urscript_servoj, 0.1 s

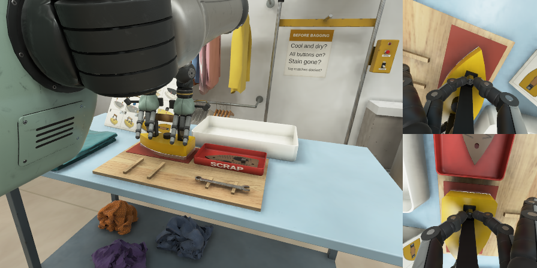R joints 105 11 -122 73 -66 23 -36, 620 -92 96, -1 0 -100, -99 -16 1, 9, tips 0 -14 144, 23 96 135, 0 12 146, -23 96 135. L joints 101 7 -115 68 -71 19 -14, 623 53 94, 0 -1 -100, 97 24 0, 9, tips 0 15 144, 23 -100 132, 0 -12 146, -23 -99 132. Torso joints 707. Base. Camera -168 -405 417, 89 28 -35, 31 -95 3
servoj([1.8349, 0.1870, -2.1252, 1.2746, -1.1588, 0.3950, -0.6305]) # right
rq_move(237) # right
set_thumb([0.000, -0.014, 0.144]) # right
set_index([0.023, 0.096, 0.135]) # right
set_middle([0.000, 0.012, 0.146]) # right
set_ring([-0.023, 0.096, 0.135]) # right
servoj([1.7671, 0.1237, -2.0127, 1.1822, -1.2366, 0.3371, -0.2498]) # left
rq_move(237) # left
set_thumb([0.000, 0.015, 0.144]) # left
set_index([0.023, -0.100, 0.132]) # left
set_middle([0.000, -0.012, 0.146]) # left
set_ring([-0.023, -0.099, 0.132]) # left
set_torso([0.707])
set_base([0.000, 0.000, 0.0000])

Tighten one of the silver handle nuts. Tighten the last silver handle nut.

servoj([1.8025, 0.1955, -2.0653, 1.2537, -1.2165, 0.3529, -0.2457]) # right
rq_move(255) # right
set_thumb([0.000, -0.006, 0.142]) # right
set_index([0.023, 0.091, 0.139]) # right
set_middle([0.000, -0.001, 0.140]) # right
set_ring([-0.023, 0.091, 0.139]) # right
servoj([1.8168, 0.1050, -2.1081, 1.2135, -1.1523, 0.4002, -0.6117]) # left
rq_move(255) # left
set_thumb([0.000, 0.006, 0.141]) # left
set_index([0.023, -0.094, 0.137]) # left
set_middle([0.000, 0.002, 0.140]) # left
set_ring([-0.023, -0.093, 0.137]) # left
